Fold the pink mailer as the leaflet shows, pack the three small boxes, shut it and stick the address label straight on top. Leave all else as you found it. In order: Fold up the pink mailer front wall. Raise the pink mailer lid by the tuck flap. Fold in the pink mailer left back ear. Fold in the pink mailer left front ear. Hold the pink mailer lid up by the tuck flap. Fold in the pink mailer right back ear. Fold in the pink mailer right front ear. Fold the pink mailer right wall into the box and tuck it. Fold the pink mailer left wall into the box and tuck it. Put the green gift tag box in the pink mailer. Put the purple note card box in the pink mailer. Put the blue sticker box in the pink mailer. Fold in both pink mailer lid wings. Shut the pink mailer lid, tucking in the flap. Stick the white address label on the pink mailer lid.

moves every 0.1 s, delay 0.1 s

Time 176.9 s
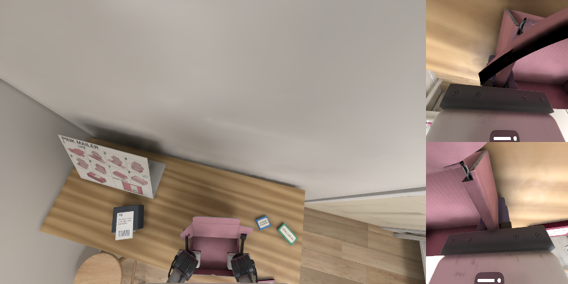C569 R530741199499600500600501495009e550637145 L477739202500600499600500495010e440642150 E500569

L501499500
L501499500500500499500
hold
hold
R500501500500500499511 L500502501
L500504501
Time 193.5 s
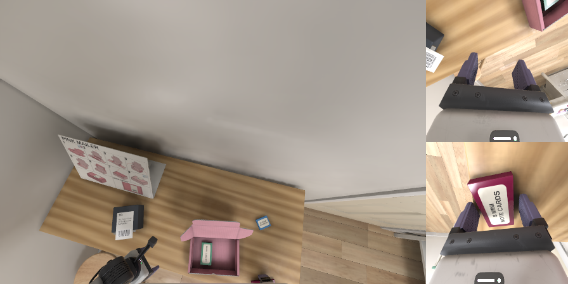C569 R559742168500600500494500600078e614635170 L442701204521598499565485426068e378614159 E500569

hold
hold
R500499500500500500476
hold
hold
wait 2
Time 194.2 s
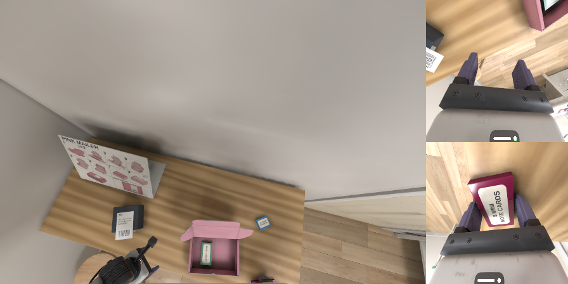C569 R559742168500600500494500600062e614635170 L442701204521598499565485426068e378614159 E500569

hold
R500494500
R500483500
R501469500e518487502
R500456499
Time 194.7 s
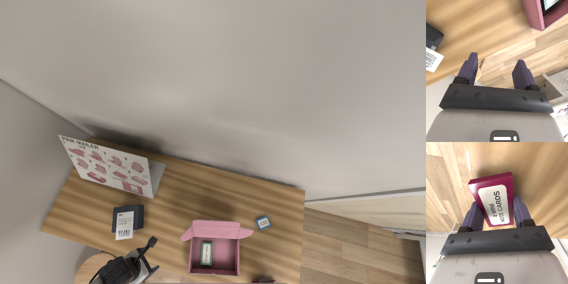C569 R559737168500600500494500600057e616634170 L442701204521598499565485426068e378614159 E500569

R495453503500505500500
R487456508500514500500
R477469516500523500500
R471485521500530500500
R467496524500534500500
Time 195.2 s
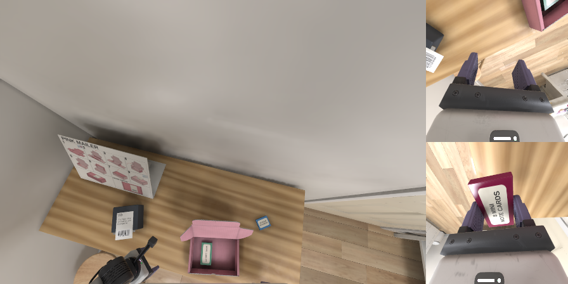C569 R552716173500600500518500598057e622626167 L442701204521598499565485426068e378614159 E500569

R466499524500535500500
R466500524500535500500
R467500524500535500500
R467500523500535500500
R467500523500535500500e457514487
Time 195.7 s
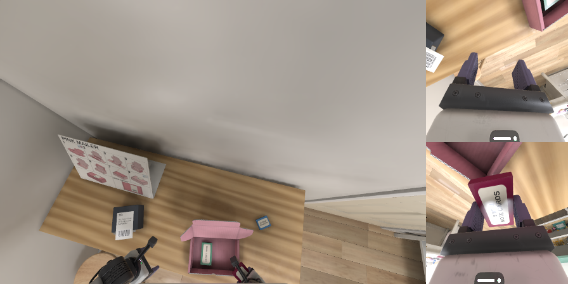C569 R535716186500600500575500566057e605634158 L442701204521598499565485426068e378614159 E500569

R467500524500535500500
R467500524500535500500
R469505522500532499500
R471513520501529499500
R480524515501521500500
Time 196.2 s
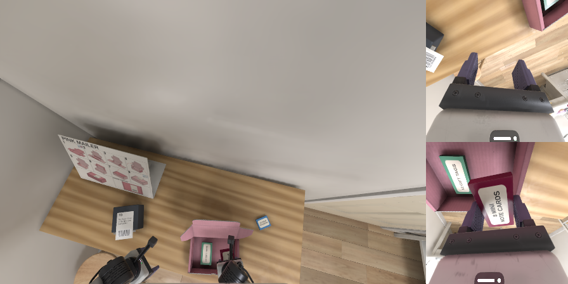C569 R517718199500600499600500508057e579641152 L442701204521598499565485426068e378614159 E500569

R491535507500510500500
R499540502
R500538500e495511517
R500532499
R501522500
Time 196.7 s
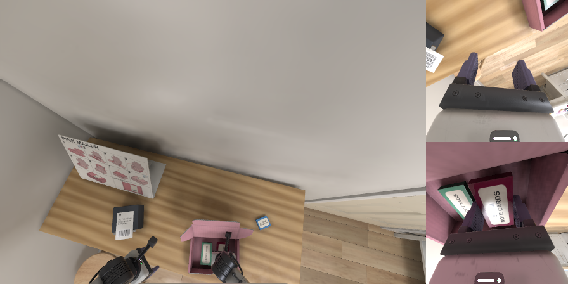C569 R513737201501600500600499494057e567647157 L442701204521598499565485426068e378614159 E500569

R500513500
R500505500
hold
hold
R500500501500500501511
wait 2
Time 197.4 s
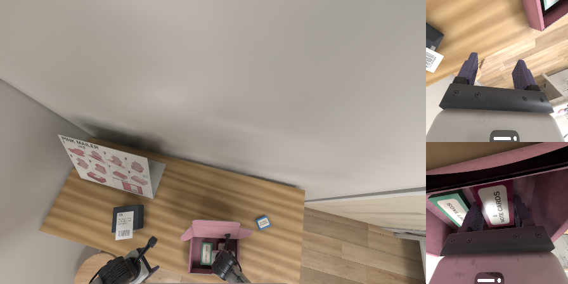C569 R513741201500600500600500494057e566648160 L442701204521598499565485426068e378614159 E500569

hold
hold
hold
hold
hold
R500494500
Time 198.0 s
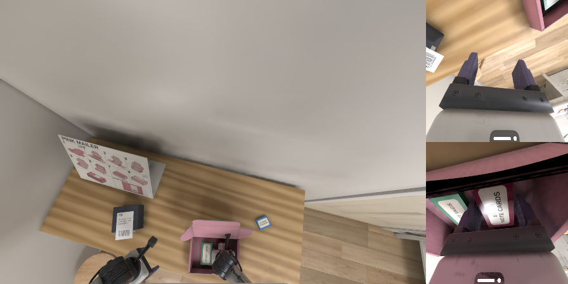C569 R513741202500600500600500494068e566648160 L442701204521598499565485426068e378614159 E500569

R500482500
R500468499
R500456499
R506452499
R517456498500498499500e522486484
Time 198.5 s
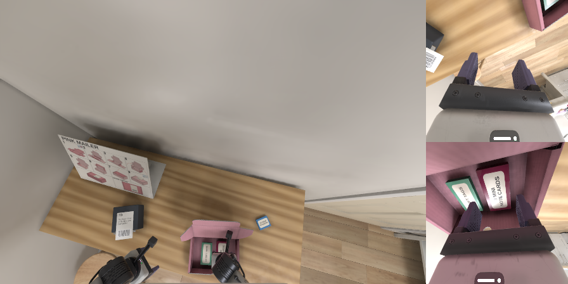C569 R513726202499600500600501494068e569645155 L442701204521598499565485426068e378614159 E500569

R531469497500497499500e533487490
R543486496500495500500
R551498495500494500500
R554502494500494500500
R554502494500494500500
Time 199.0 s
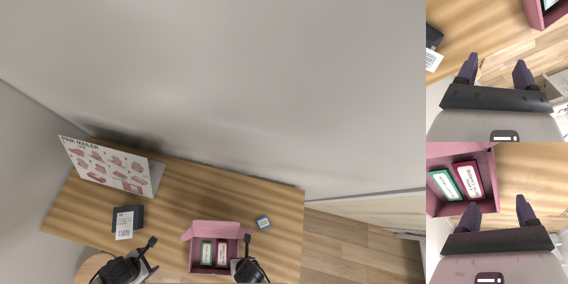C569 R534715199500600500600500502068e587637150 L442701204521598499565485426068e378614159 E500569

R553501495500494500500
R551501503500493500500e546482514
R546501516500492500500e542488524
R535501532501491500500e531498531
R519501544500491500500e517509534
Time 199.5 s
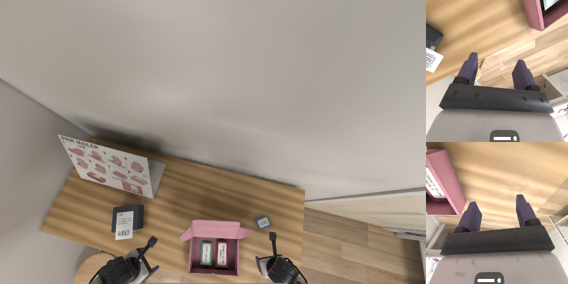C569 R561716202500600500599500516068e612627155 L442701204521598499565485426068e378614159 E500569

R508501551500492500500e507517537
R504501553500492500500
R503507548500493499500
R502518540500494500500
R500528527500496500500
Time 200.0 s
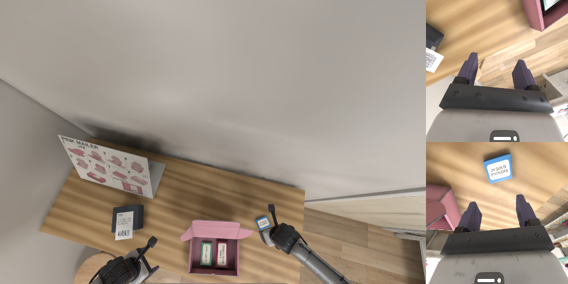C569 R565718228500600500595500530068e617635174 L442701204521598499565485426068e378614159 E500569

R501535513
R500529503
R500515500
hold
hold
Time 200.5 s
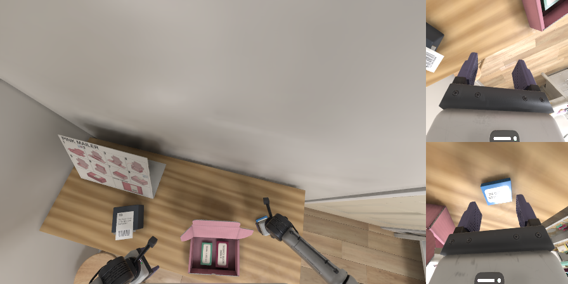C569 R565731234500600500595500532068e611642181 L442701204521598499565485426068e378614159 E500569

hold
R500513503500498500512
R500526505500497500500
R499527504
R499520501
R500511500
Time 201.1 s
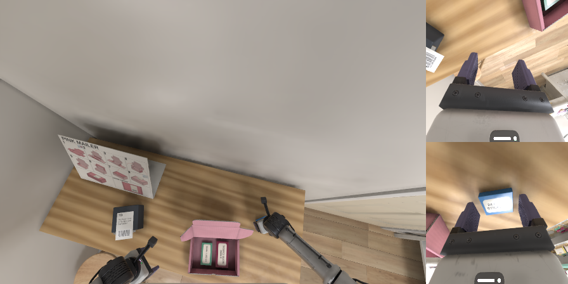C569 R565739235500600500594500535080e607645184 L441701204521598499565485426068e378614159 E500569

hold
hold
hold
R500500500500500500477
hold
hold
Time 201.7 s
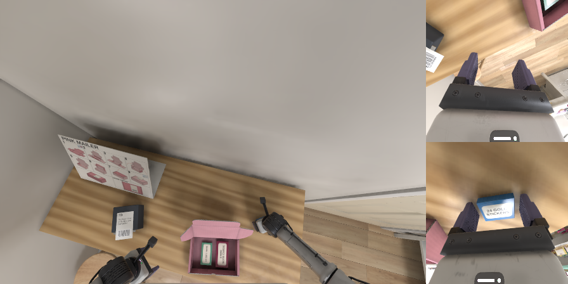C569 R565742235500600500594500535080e606646185 L442701204521598499565485426068e378614159 E500569

hold
hold
hold
R500493500
R500482500
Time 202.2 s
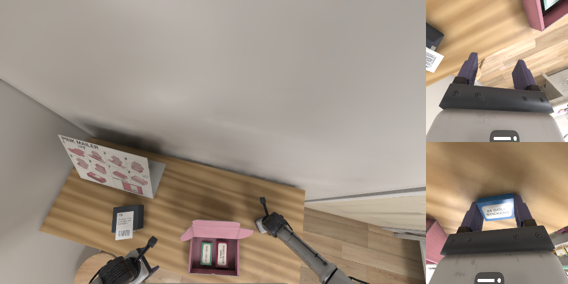C569 R565742235500600500594500535059e606646185 L442701204521598499565485426068e378614159 E500569

R501469499
R500458500
R500453495500501500500
R499456484500502500500
R498468470500504500500
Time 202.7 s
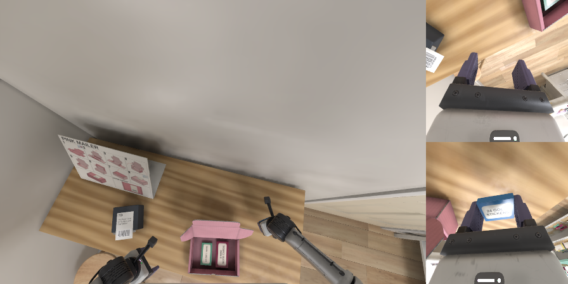C569 R565722234500600500594500534059e614640181 L442701204521598499565485426068e378614159 E500569

R498484457500507500500
R497496449500508500500
R496500447500508500500
R491500451500508500500
R483500455500509500500e486490469
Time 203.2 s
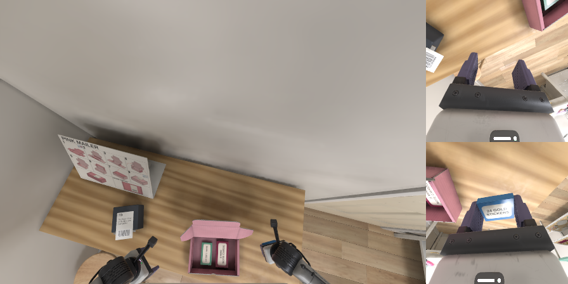C569 R563716210500600500598500522059e616630164 L442701204521598499565485426068e378614159 E500569

R470501466500509500500
R457501483500508500500
R449500497499507500500
R448499503499506500500
R449500505500506500500
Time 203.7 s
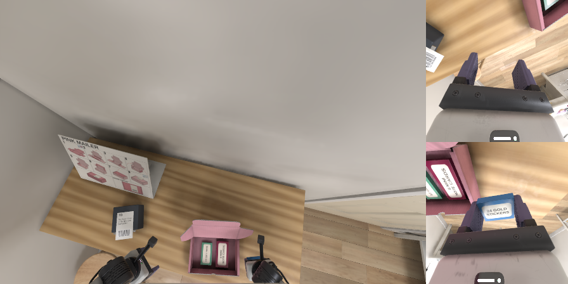C569 R543716198500600500600500507059e601632151 L441701204521598499565485426068e378614159 E500569

R449500506500506500500
R449501506500506500500
R450504505500506500500e455514504
R460514504500505500500
R478529503
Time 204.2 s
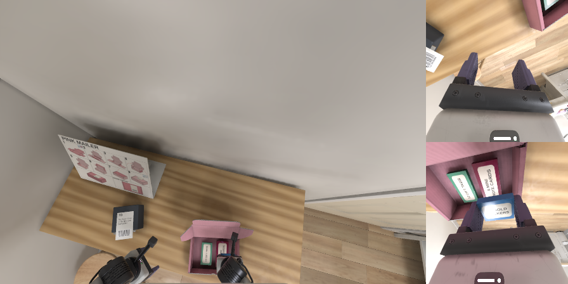C569 R516718201500600500600500495059e575641150 L441701204521598499565485426068e378614159 E500569

R493538501
R500538500
R500531499
R500522500
R501513500
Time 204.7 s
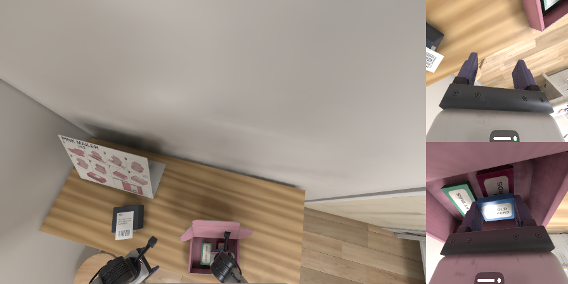C569 R512735202500600500600500494059e566647157 L442701204521598499565485426068e378614159 E500569

hold
hold
hold
R500500499500500500513 L515496510504497492492
L530491519508495485500
L537488523510494482500
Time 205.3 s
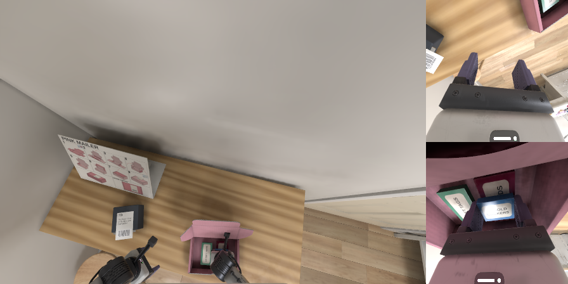C569 R512738202500600500600500494059e566647158 L444700205525597501566484426068e378614159 E500569

R500498500 L537488523511493481500
R500488500 L536488523511493481500
R500476500 L533489521510494482500
R501462500e510491487 L521493513506497489500
R503454500500499501500e515489485 L507498505502499496500
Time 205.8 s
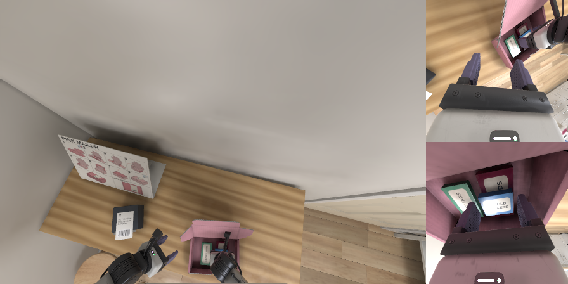C569 R512732202500600500600500494072e567646156 L463694217554581523567475430060e383620159 E500569

R513455500501493503500e527488488
R526461499502486504500e544487493
R539470498503480506500 L501500499
R545478498504475508500
R547482498504474508500
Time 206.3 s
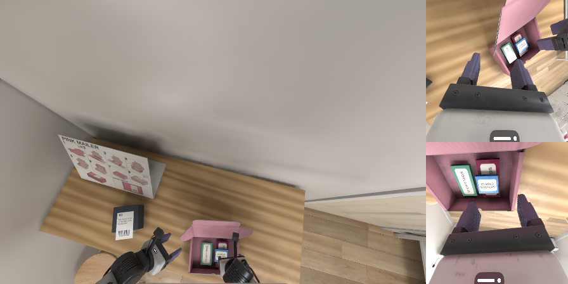C569 R522711201494600502599506513072e586639151 L465694219557578525567473431060e384621159 E500569

R548482499504474508500
R547482500504473509500
R544482504504472510500
R531485516503472513500
R515489529502471517500
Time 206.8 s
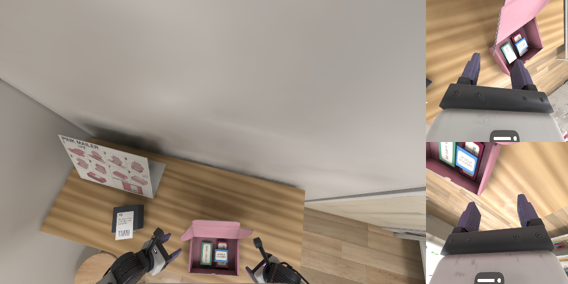C569 R547701201476597502578518560072e625623166 L465694218557578525567473431060e384621159 E500569

R500493539501471520500
R493495545500472521500
R489496548499472521500
R489496546499474520500
R492497529500484513500
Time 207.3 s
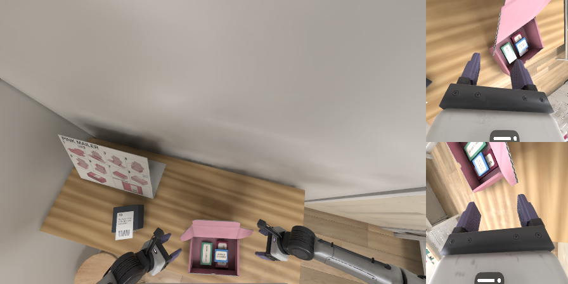C569 R549697221447583483527536589072e638619199 L465694218557578525567474431060e384621159 E500569

R496498510500494505500
hold
hold
hold
Re502497508
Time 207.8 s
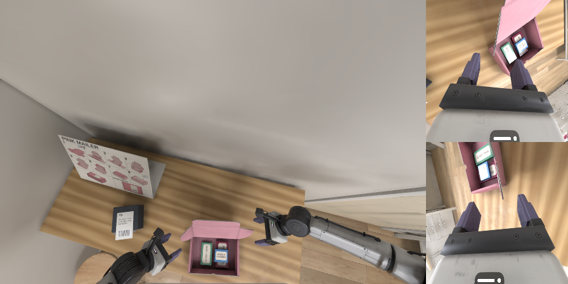C569 R547696229441577475510538592072e637620207 L465694219557578525567474431060e384621159 E500569

Re503494517
R500500501e504492520
Re503492520
Re502492519
Re502492519
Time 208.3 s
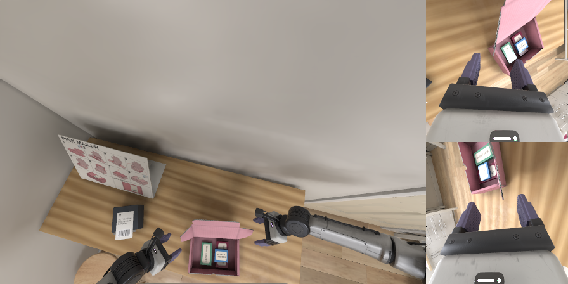C569 R546696229441577475510538592072e639617215 L465693218557578525567474431060e384621159 E500569

Re501493519
R500500500500500500460e501493519 L500500500500500500460
R496506498500499500460e496501515 L505507503500500500460
R489516497500498501460 L513516507500500500460
R485522495500498501500 L517521509500500500460
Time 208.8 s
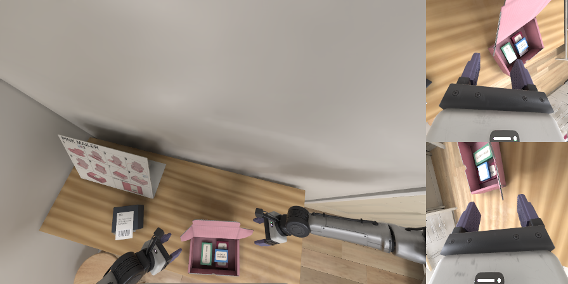C569 R546697228441577475509537592072e639615224 L466695219557578525567474431058e384622159 E500569

R485522495500497501460e484519507 L517522509500501500460
R489515497500498501460e488512508 L512516506500501499460
R495506500500499500460e494504505
R499501499500500500463 L501501500
hold
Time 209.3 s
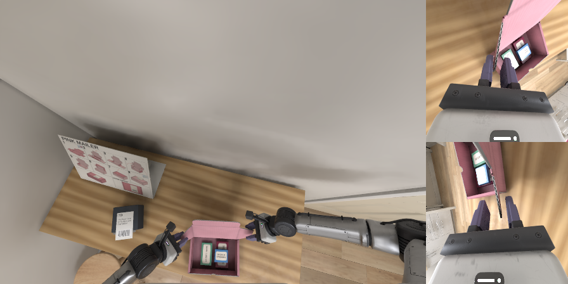C569 R540706227441576472505538592032e632622228 L473703223558578525566473430013e391631163 E500569

R501500500
hold
hold
hold
R500499496503505498500 L500500497503497501500
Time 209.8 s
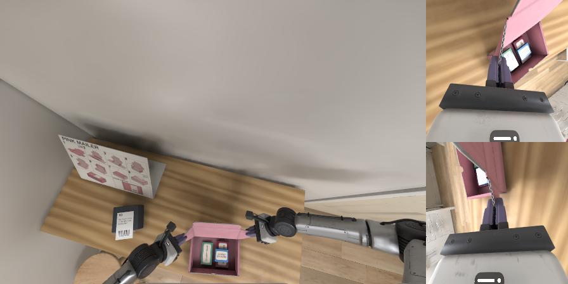C569 R540706226441576473506538592002e632622228 L473704222558578525566473430002e392631163 E500569

R499498489508512495500 L501499492508494502500
R499497483511516494500 L502500487511491502500
R498498484511520494500 L503500487512490502500
R497498485510522494500 L503501489511489502500
R497500485510524494500e493508442 L503502489511488501500
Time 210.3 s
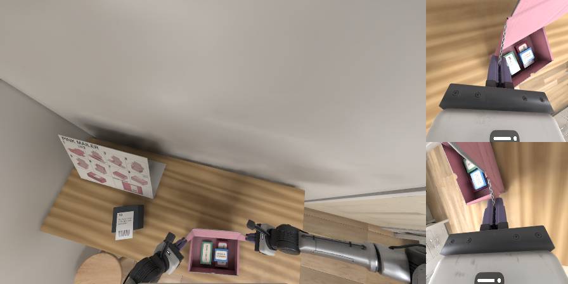C569 R539704221444582496528524593002e634624209 L474704218551575542575485435002e403627147 E500569

R496501484512525496500e488507444 L504503488512488501500
R494502484513526497500e480507437 L504504487513488500500
R493503483513527498500 L504504487512487500500
R491504484510533499500 L506503489510484500500
R489504485508539500500e442502416 L507503490507481500500
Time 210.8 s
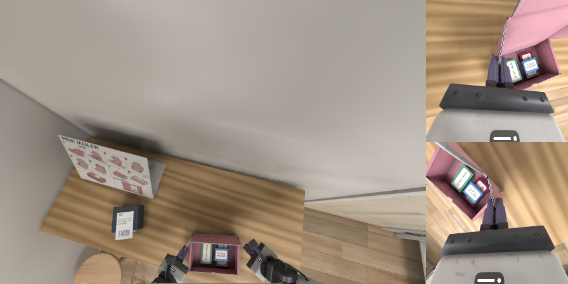C569 R537704213458583538568502573002e626627176 L476705212538562568588499452002e428619129 E500569

R488505486509541502500e432499424 L508504490508480498500
R487507486511540503500e429497439 L507506490510481497500
R488508487513537504500e434500458 L507508490512482496500
R490510487515531505500e447505479 L506509490514485496500
R493512488517521504500e465511496 L505511490517488495500
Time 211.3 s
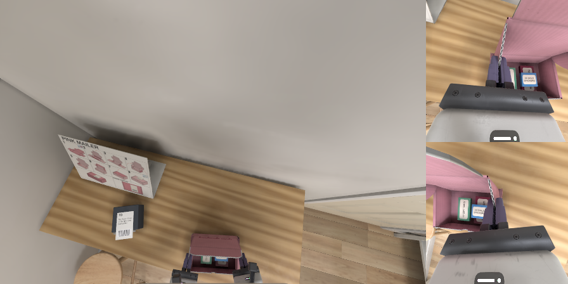C569 R530706205495570571599497510002e592627140 L479707206511546588599501487002e459616127 E500569

R495513488519512503500 L503512490518491496500e498527520
R498513490519503500500 L500513491519498498500
R500513491517497498500 L497513492517503501500
R501508495510497498500 L498507496510504501500
L500502500503501500500
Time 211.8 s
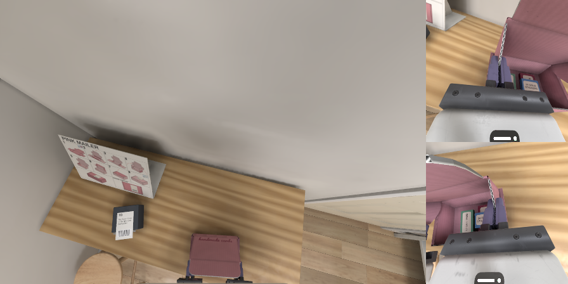C569 R528712199507542591600501492002e581634144 L480714201503514599600499497002e459630138 E500569

L500500500500500500500
hold
R500501500500500500540
R500501500500500500540
R500501500500501500540
